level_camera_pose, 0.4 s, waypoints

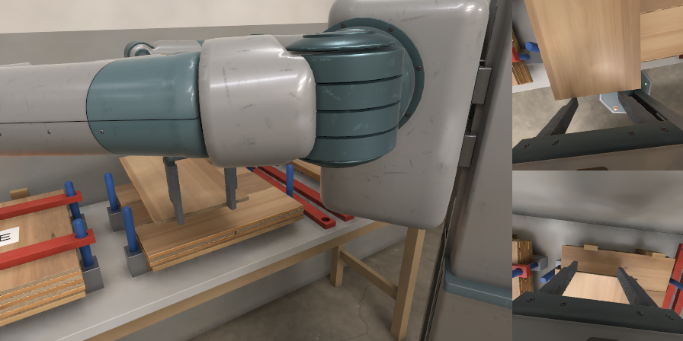R -307 335 969, -2 100 4, 87 0 48, 96. L -106 338 606, 2 100 -4, 87 0 48, 97. Base. Camera 524, -1 39 92, 100 2 0
R423584492498600504587500548096 L474584401502600496587500548097 B500500500

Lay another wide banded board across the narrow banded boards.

R424584489501600500587499549095 L472584403500600500587500549096
